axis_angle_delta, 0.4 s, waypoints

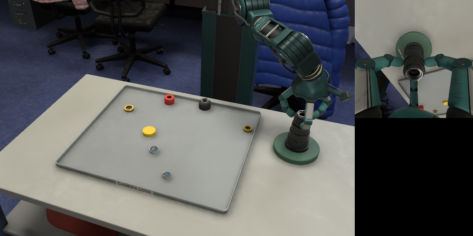R 464 337 109, 0 -1 -100, 63 -77 1, 49, tips 0 -32 138, 28 16 138, -28 16 138. Base. Camera 1368 308 755, -75 -28 -60, -34 94 -1

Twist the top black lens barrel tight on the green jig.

position: 0.0 0.1 0.1; rotation: 0.21 0.17 -0.96 1.5; gripper: 4.0; thumb: 0.0 0.4 -0.2; index: -0.5 -0.3 -0.1; middle: 0.3 -0.2 -0.2
base: 0.0 0.0 0.0
